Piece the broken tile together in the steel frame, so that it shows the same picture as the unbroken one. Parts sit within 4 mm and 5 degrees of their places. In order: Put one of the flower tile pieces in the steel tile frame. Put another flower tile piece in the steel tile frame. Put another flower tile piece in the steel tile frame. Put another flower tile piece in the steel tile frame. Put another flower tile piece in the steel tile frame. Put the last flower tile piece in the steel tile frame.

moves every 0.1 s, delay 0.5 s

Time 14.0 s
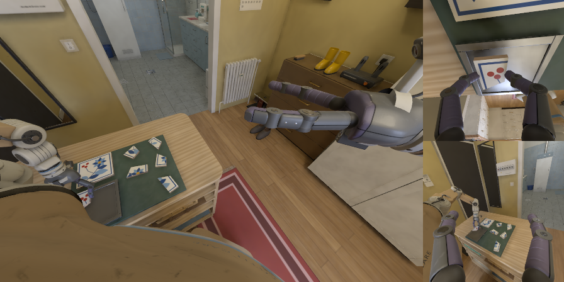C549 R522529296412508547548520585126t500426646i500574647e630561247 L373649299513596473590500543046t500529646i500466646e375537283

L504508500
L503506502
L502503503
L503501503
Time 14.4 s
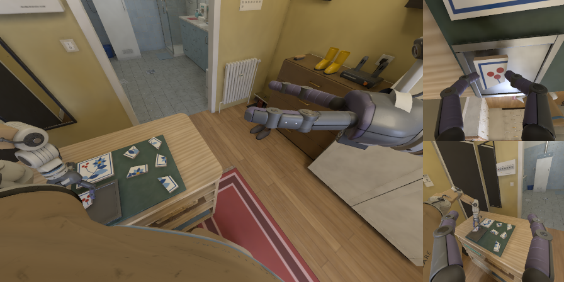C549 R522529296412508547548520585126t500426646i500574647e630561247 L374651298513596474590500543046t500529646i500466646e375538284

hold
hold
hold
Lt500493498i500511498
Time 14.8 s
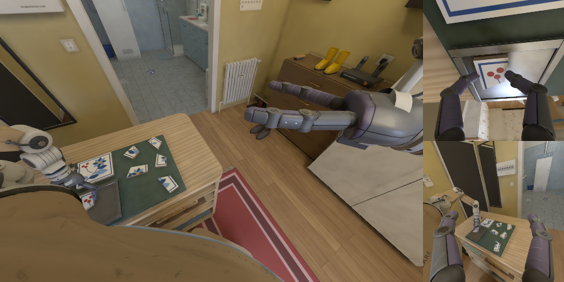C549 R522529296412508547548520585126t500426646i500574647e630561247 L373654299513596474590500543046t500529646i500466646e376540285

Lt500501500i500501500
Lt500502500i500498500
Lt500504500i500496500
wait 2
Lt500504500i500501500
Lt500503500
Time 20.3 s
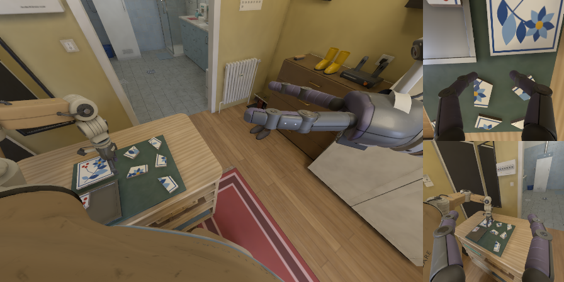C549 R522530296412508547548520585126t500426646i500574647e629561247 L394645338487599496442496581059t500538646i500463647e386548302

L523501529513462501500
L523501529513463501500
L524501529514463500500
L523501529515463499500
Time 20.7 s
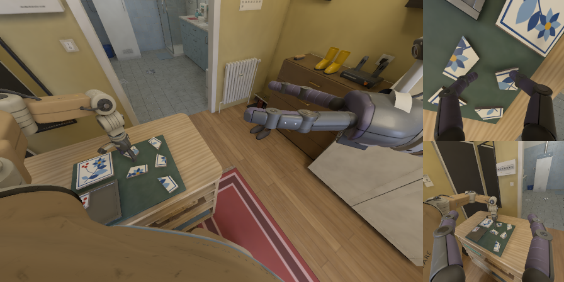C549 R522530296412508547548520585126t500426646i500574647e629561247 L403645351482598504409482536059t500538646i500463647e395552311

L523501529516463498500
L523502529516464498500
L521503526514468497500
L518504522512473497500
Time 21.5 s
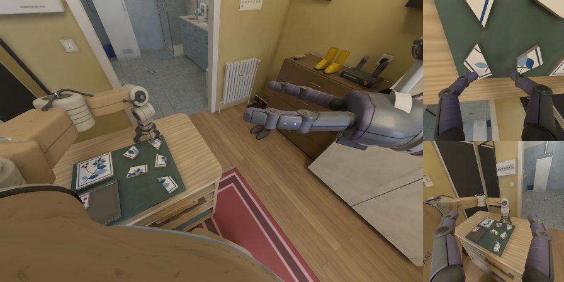C550 R521530296412508547548520585126t500426646i500574647e629561247 L419645376472594519427492432059t500538646i500463647e417559323

L503502500500500500500
hold
hold
L502501499
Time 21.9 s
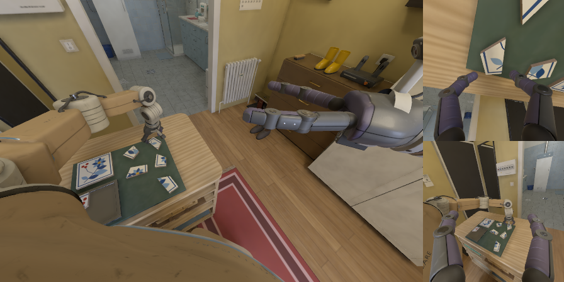C550 R521530295412508547548520585126t500426646i500574647e629561247 L422647380470593522441500420059t500538646i500463647e422561324

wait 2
L502502499
L502505499
L502510499
L503515499
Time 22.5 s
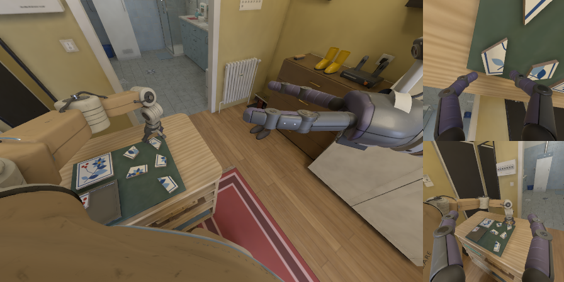C550 R521530296412508547548520585126t500426646i500574647e629561247 L422647380470593522440500420059t500538646i500463647e422562324

L502518499
L502517500500500501500
L502513500
L502508499
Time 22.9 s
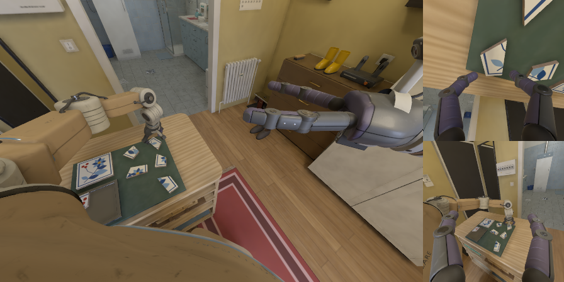C550 R521530296412508547548520585126t500426646i500574647e629561247 L422649380470593522440500420059t500538646i500463647e422562324

hold
hold
hold
Lt500488500i500512500
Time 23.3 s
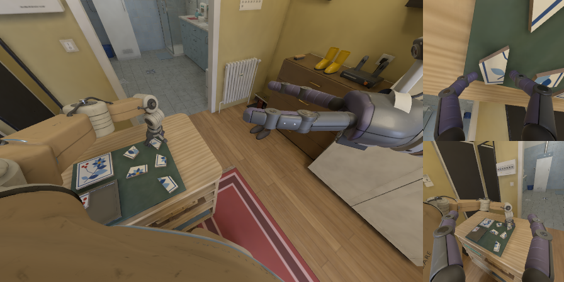C550 R521530296412508547548520585126t500426646i500574647e629561247 L422656380470593522440500420059t500538646i500463647e425566324

hold
Lt500488500i500512500
Li500511500
Lt500496499i500504499
Lt500491497i500511497
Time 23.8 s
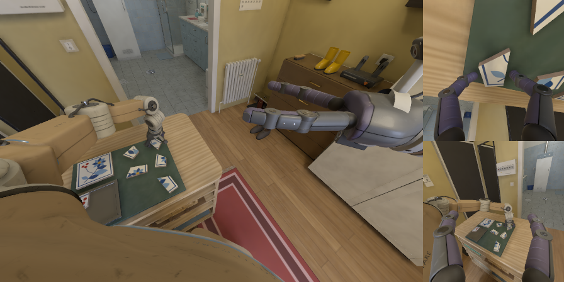C549 R521530296412508547548520585126t500426646i500574647e629561247 L422656380470593523440500420057t500536646i500463646e425566324

L502503500t500486495i500518494
Lt500485495i500520494
L502501499i500520494
L502499499t500486496
L502493499499500500500
L502484499
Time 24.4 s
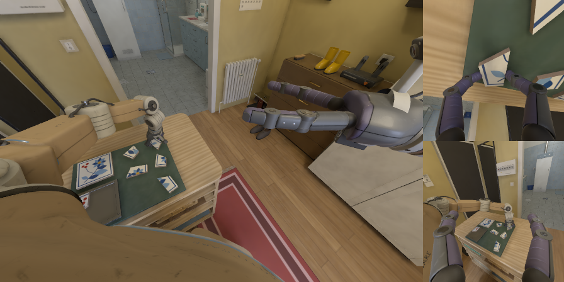C549 R521530296412508547548520585126t500426646i500574647e629561247 L422656380470593523440500420040t500528646i500471646e425566324

L501477496498503500500
L499474491495509501500
L495477483492516501500
L491483474488524502500e460484487
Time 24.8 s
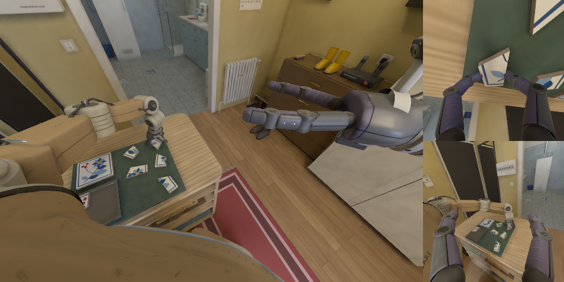C550 R521530296412508547548520585126t500426646i500574647e629561247 L422655380470593522440500420039t500528646i500471646e424565324

L488490469485531502500e460483485
L487496466483535501500e460484482
L487500464484536500500e460489478
L487501464485536500500e462490476
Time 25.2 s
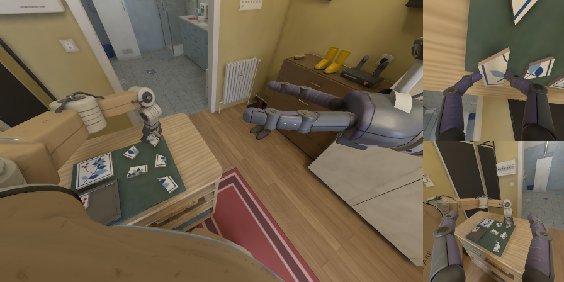C550 R521530295412508547548520585126t500426646i500574647e629561247 L421644376472594521430495428039t500528646i500471646e417560323

L487501465485536499500
L487501465486535498500
L487501464486536497500
L487501465487537496500
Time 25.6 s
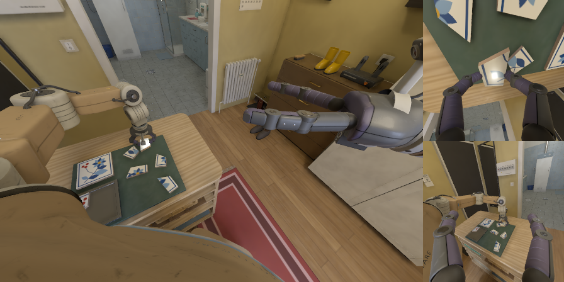C550 R521530296412508547548520585126t500426646i500574647e629561247 L415642363478597513406483471039t500528646i500471646e404554318

L488501466488537495500
L488501465489536495500
L488500465490536494500
L488500466491536493500
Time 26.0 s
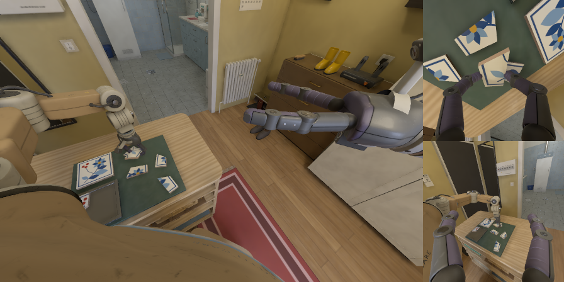C549 R522530296412508547548520585126t500426646i500574647e629561247 L408642348485599504405484526039t500528646i500471646e394550310

L488500466491537492500
L488500465491537491500
L488500466492536491500
L488500466493536490500
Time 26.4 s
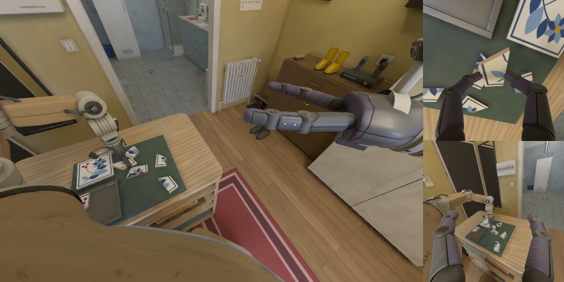C549 R522530296412508547548520585126t500426646i500574647e629561247 L402642333492600495432498573039t500528646i500471646e385547301

L488500466494537488500
L488500465495537488500
L489500466496536487500
L488501465496536486500
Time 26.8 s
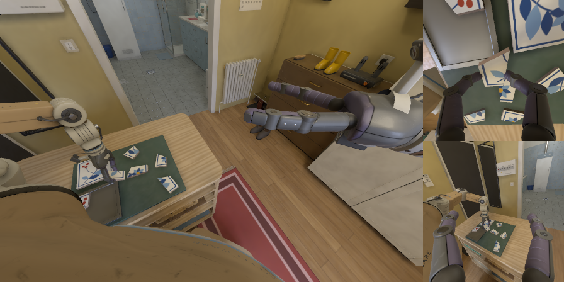C549 R522530296412508547548520585126t500426646i500574647e630561247 L395642318499599486480513597039t500528646i500471646e379542291

L488502466496535486500
L488503466497535485500e497497490
L490506469498533485500
L492510472499529486500
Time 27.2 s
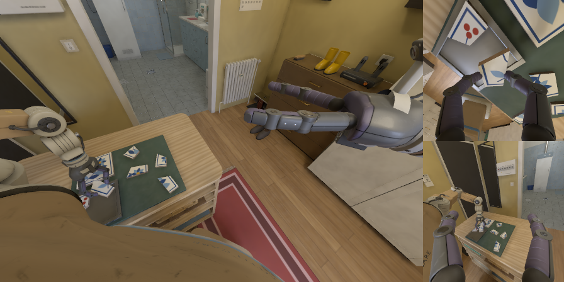C549 R522530296412508547548520585126t500426646i500574647e630561247 L389642304507597478535518592039t500528646i500471646e375537282

L494512479499522490500
L498512488500513494500
L502509495500505497500
L504505498
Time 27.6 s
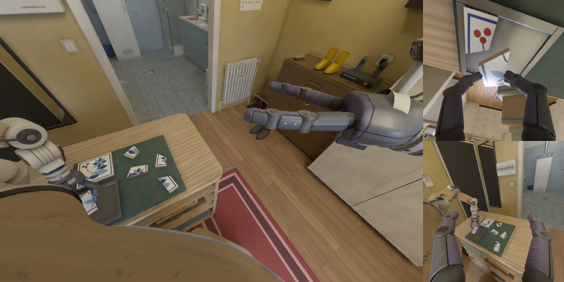C549 R522530296412508547548520585126t500426646i500574647e630561247 L382644289514594470578509562039t500528646i500472646e374534277

L504502500
hold
hold
L505500500
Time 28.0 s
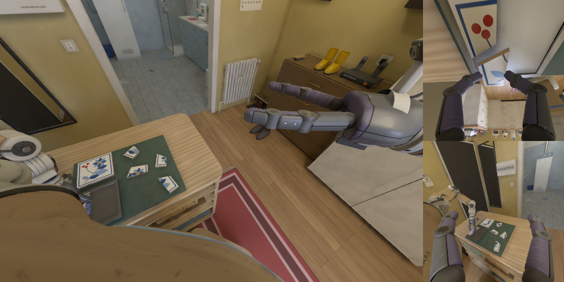C549 R522530296412508547548520585126t500426646i500574647e630561247 L380649283516593466590500543039t500528646i500471646e374535278

hold
L505501500
L505502500499500500500
L505504501
L506507501
L505509500
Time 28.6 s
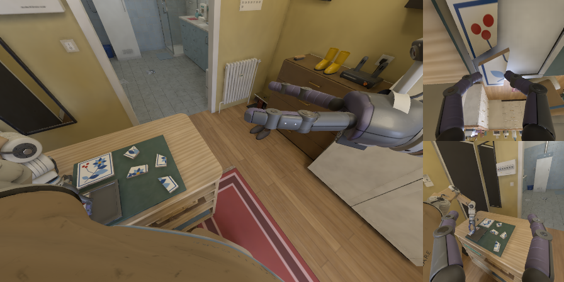C549 R522530296412508547548520585126t500426646i500574647e630561247 L380649283516593466590500543039t500528646i500471646e374535278

L504510500
L504508500
L505505498
L505502497
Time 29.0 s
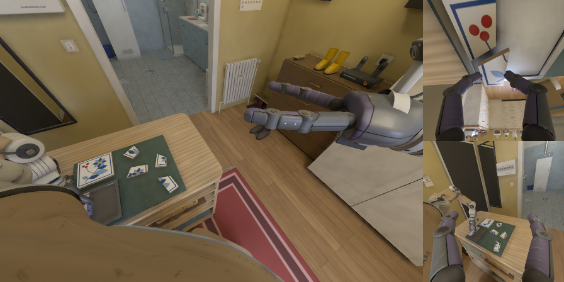C549 R522530296412508547548520585126t500426646i500574647e630561247 L380651283516593466590500543039t500528646i500471646e374536280

L505501498
L505500499
hold
hold
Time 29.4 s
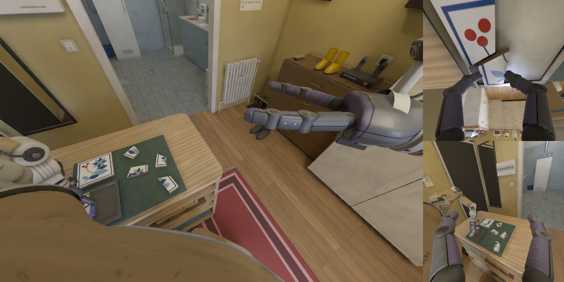C549 R522530296412508547548520585126t500426646i500574647e630561247 L380654283516592466590500543039t500528646i500471646e375538282

hold
hold
hold
L505500500
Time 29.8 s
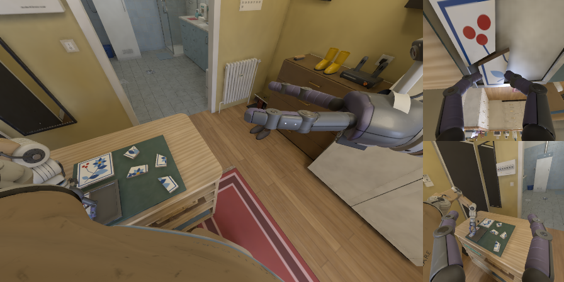C549 R522530296412508547548520585126t500426646i500574647e630561247 L381655283516593466590500543039t500528646i500471646e375538282

hold
hold
hold
Lt500493499i500511498
Lt500499500i500501500
Lt500502500i500498500
Lt500503500i500496500
L504500499
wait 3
L504500500499499501500
hold
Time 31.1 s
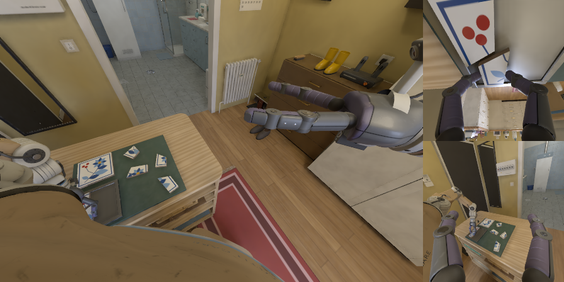C549 R522530296412508547548520585126t500426646i500574647e630561247 L381655283516593466590500543045t500531646i500469646e375538282

L505499501498500503500
L505498501497500505500
L504497501497500506500t500501500
L504498501497500504500
L503499499498499502500
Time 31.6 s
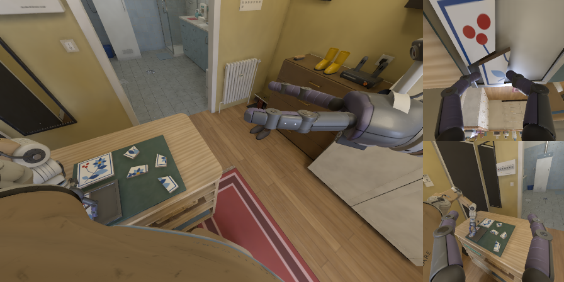C549 R522530296412508547548520585126t500426646i500574647e630561247 L381655282516592465590501543047t500532646i500467646e375538282

L500500498499499501500t500501500
L497500496
L496500495
L495499494
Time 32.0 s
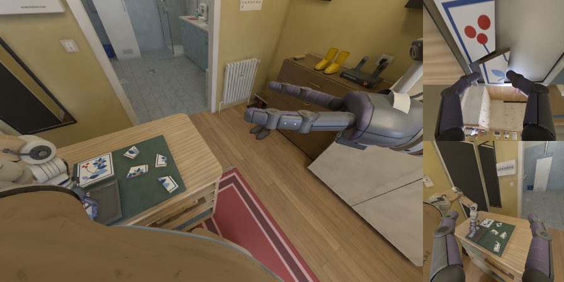C549 R522530296412508547548520585126t500426646i500574647e630561247 L381654283509592462590509542048t500532646i500467646e375539283

L495499495
L497500496
L500500498
hold
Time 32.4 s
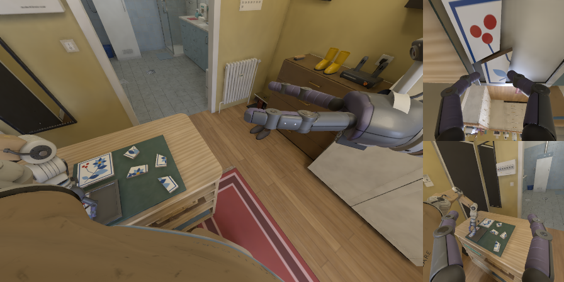C549 R522530296412508547548520585126t500426646i500574647e630561247 L378654282508592462590509543049t500534646i500467646e375539283

Lt500499500
hold
hold
L505500500t500511500i500489500
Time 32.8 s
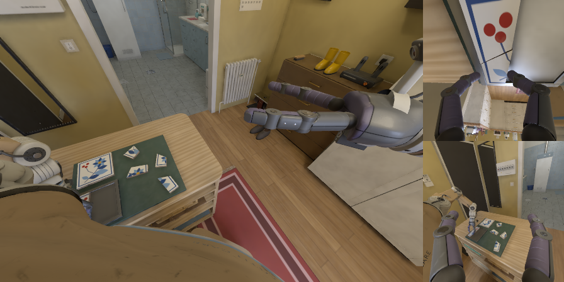C549 R522530296412508547548520585126t500426646i500574647e630561247 L376654280508592462590510543049t500534646i500467646e375538282

L507499501t500513499
L508495502t500510500
L508490502t500503500
L507485503499498501500t500499500
L507483506500495502500
L508487514501489504500
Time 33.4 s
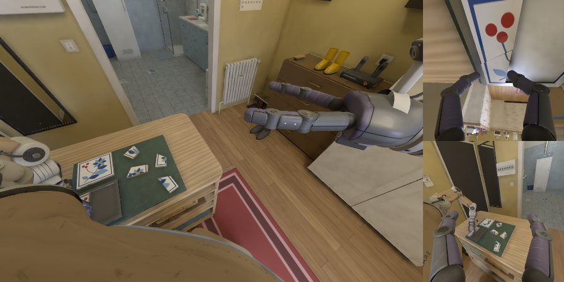C549 R522530296412508547548520585126t500426646i500574647e630561247 L376653280508592462590510543059t500539646i500463647e375538282

L510492524502481507500
L513497534503473509500
L514499541504468510500
L515500544505466511500
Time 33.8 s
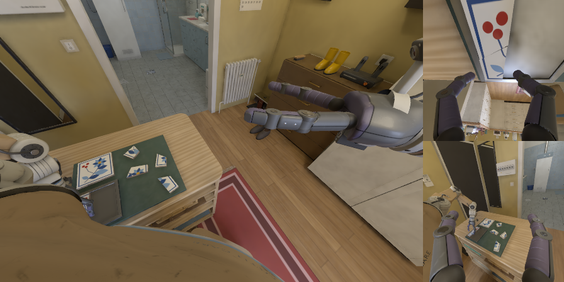C549 R522530296412508547548520585126t500426646i500574647e630561247 L377649281508592462589511544071t500545646i500457646e374535279

L514500543505465510500
L515500544505464509500
L515500544505463508500
L514500543505464507500
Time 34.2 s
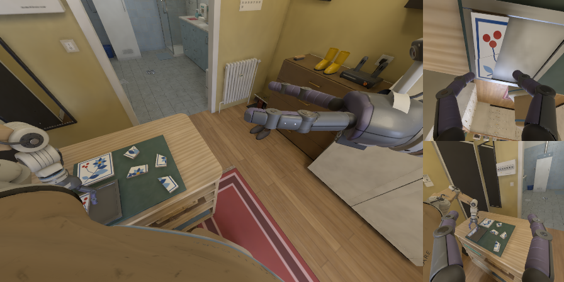C549 R522530296412508547548520585126t500426646i500574647e630561247 L380646293508595469570517570070t500544646i500457646e375536281

L514501543506464506500
L515501544506464504500
L514500544506463503500
L514500544506463502500
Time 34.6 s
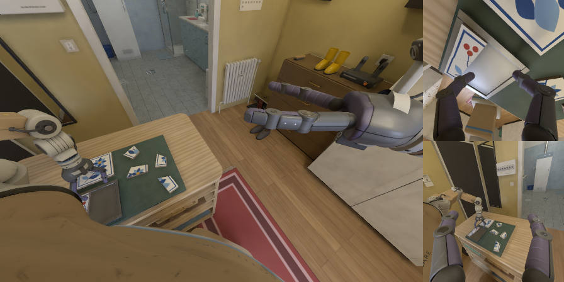C549 R522530296412508547548520585126t500426646i500574647e630561247 L384646312508598481523517596070t500544646i500457646e377540287

L515501543506463501500
L514501542506464500500
L513501541505465499500e514508519
L512503537505468499500e514508517
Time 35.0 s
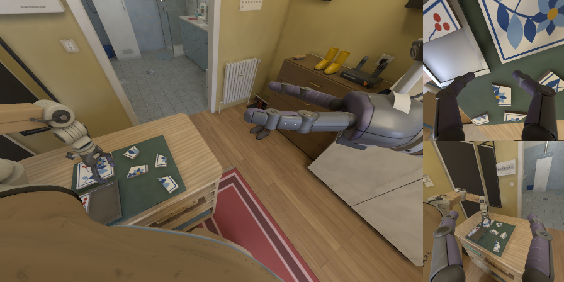C549 R522530296412508547548520585126t500426646i500574647e630561247 L389646331507599493471509595070t500544646i500457646e380544294

L511503531505475499500
L509506518503483498500
L506505509501491499500
L504504502
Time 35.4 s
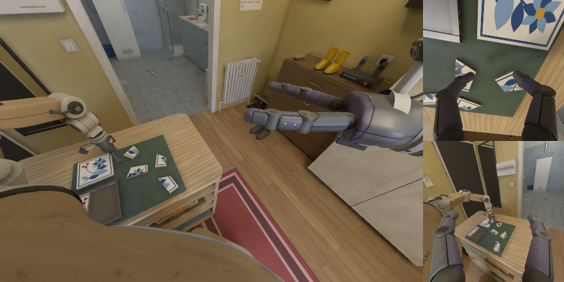C549 R522530296412508547548520585126t500426646i500574647e630561247 L393646350507600506426501567070t500544646i500457646e386548302

L504502499500499500500
hold
hold
hold
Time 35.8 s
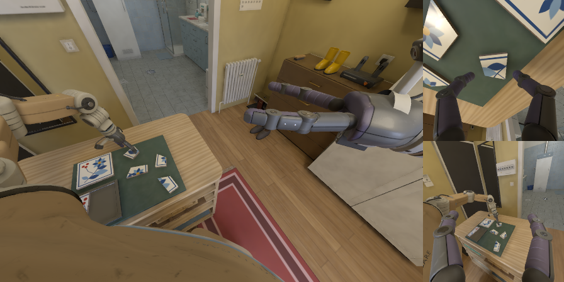C550 R522530296412508547548520585126t500426646i500574647e629561247 L396647362506599513408501540070t500544646i500457646e390551306

L503503498
L503505498
L503510498
L503515498
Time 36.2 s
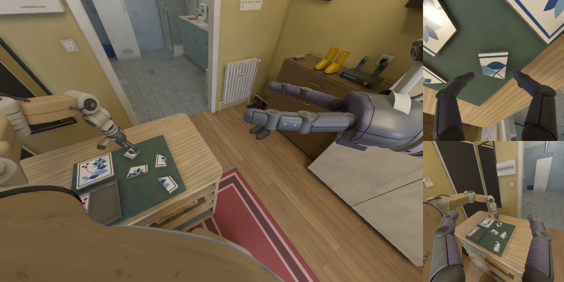C549 R522530296412508547548520585126t500426646i500574647e629561247 L396648362506599513408500539070t500544646i500457646e390551306

L503517498
L503516498
L503512499
L504507498
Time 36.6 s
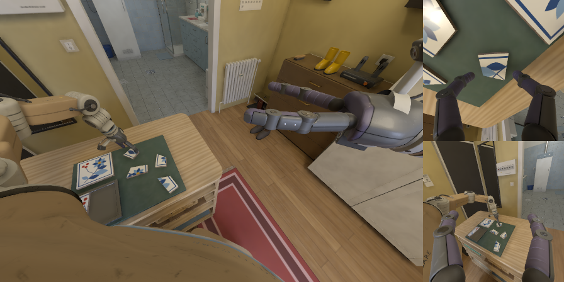C549 R522530296412508547548520585126t500426646i500574647e629561247 L396650362506599513408500539070t500544646i500457646e390552307

hold
L503502498
hold
hold
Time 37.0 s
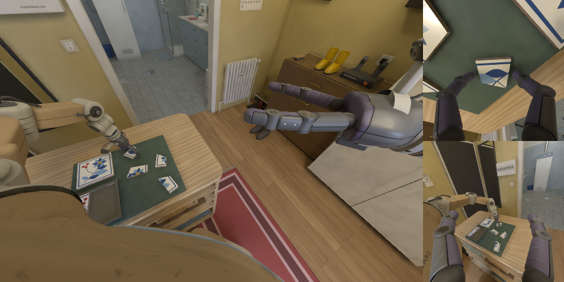C549 R522530296412508547548520585126t500426646i500574647e629561247 L396656362506599513408500539070t500544646i500457646e392555308

Lt500494500i500506500
Lt500488500i500512500
Lt500488500
Lt500488500i500512500
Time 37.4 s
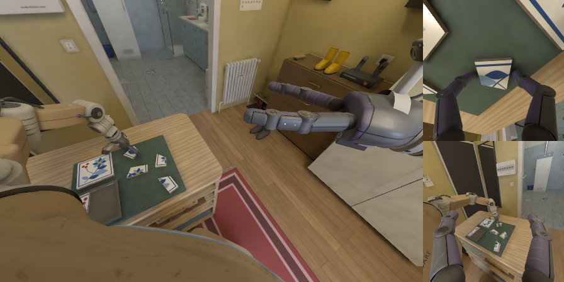C549 R522530296412508547548520585126t500426646i500574647e629561247 L395656362506599513408501539070t500544646i500457646e392555308

L504502498t500499500i500502500
Lt500495499i500510499
Lt500490498i500517497
Lt500487497i500520496
Lt500485497i500521496
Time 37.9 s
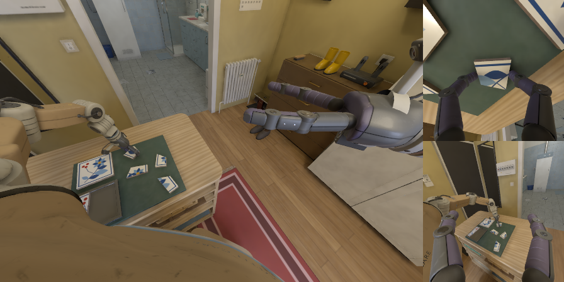C549 R522530296412508547548520585126t500426646i500574647e629561247 L395656362506599514408500539054t500535646i500464646e392555308

L503500498
L503497498
L503490498i500521495
L504483497500499500500
L504480491500497500500
L503480481499494500500
L502486466499489500500
L502493454499485500500
